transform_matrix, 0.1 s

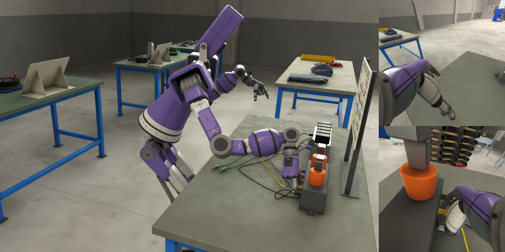R 545 -454 37, 37 -7 -93, -41 -90 -10, 2, tips 18 34 106, 20 58 110, 6 45 63, -10 43 56. L 438 407 178, 35 -36 -87, -72 -70 0, 69, tips 15 11 123, 15 -104 124, 6 -43 75, -10 -40 67. Base. Camera 250 -1674 739, -12 93 -35, 99 14 3
right matrix: 0.832 -0.414 0.370 0.545 -0.421 -0.905 -0.066 -0.454 0.362 -0.101 -0.927 0.037; gripper: 0.002; thumb: 0.018 0.034 0.106; index: 0.020 0.058 0.110; middle: 0.006 0.045 0.063; ring: -0.010 0.043 0.056
left matrix: 0.605 -0.717 0.346 0.438 -0.622 -0.697 -0.357 0.407 0.497 0.001 -0.868 0.178; gripper: 0.069; thumb: 0.015 0.011 0.123; index: 0.015 -0.104 0.124; middle: 0.006 -0.043 0.075; ring: -0.010 -0.040 0.067
base: 0.000 0.000 0.000

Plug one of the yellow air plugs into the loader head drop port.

right matrix: 0.831 -0.414 0.371 0.543 -0.421 -0.904 -0.066 -0.453 0.363 -0.101 -0.926 0.042; gripper: 0.003; thumb: 0.018 0.033 0.106; index: 0.019 0.058 0.110; middle: 0.006 0.044 0.063
left matrix: 0.566 -0.758 0.324 0.439 -0.658 -0.652 -0.378 0.374 0.497 0.001 -0.868 0.167; gripper: 0.053; thumb: 0.015 -0.001 0.124; index: 0.015 -0.092 0.125; middle: 0.006 -0.043 0.074; ring: -0.010 -0.040 0.066
